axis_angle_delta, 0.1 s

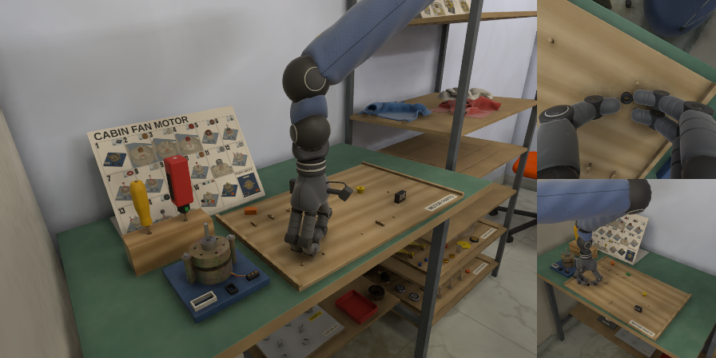R 665 -142 15, -1 0 -100, -39 92 1, 16, tips 0 -20 158, 15 19 160, -15 18 160. Base. Camera 193 267 445, 78 -50 -39, -56 -82 -7

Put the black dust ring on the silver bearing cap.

position: 0.0 0.0 0.0; rotation: 0.24 -0.97 -0.02 0.1; gripper: 1.4; thumb: 0.0 0.2 0.0; index: 0.0 -0.2 0.0; middle: 0.0 -0.2 0.0
base: 0.0 0.0 0.0
